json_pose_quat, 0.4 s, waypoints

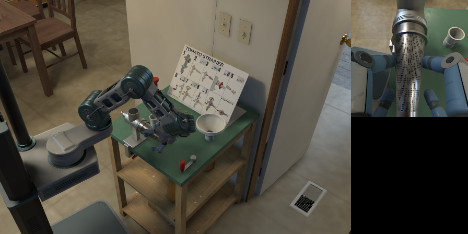R 441 -88 887, -14 68 -72, 82 -33 -48, 75, tips 0 -42 158, 39 0 159, 0 52 157, -53 0 157. Base. Camera -181 -1088 2031, 45 61 -66, 81 -59 0
{"arm": {"position": [0.441, -0.088, 0.887], "rotation": [0.358, -0.808, -0.454, -0.113], "gripper": 0.075, "thumb": [0.000, -0.042, 0.158], "index": [0.039, 0.000, 0.159], "middle": [0.000, 0.052, 0.157], "ring": [-0.053, 0.000, 0.157]}, "base": [0.000, 0.000, 0.000]}

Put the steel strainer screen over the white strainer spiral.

{"arm": {"position": [0.441, -0.085, 0.886], "rotation": [0.353, -0.810, -0.455, -0.111], "gripper": 0.061, "thumb": [0.000, -0.033, 0.155], "index": [0.024, 0.000, 0.154], "ring": [-0.052, 0.000, 0.158]}}
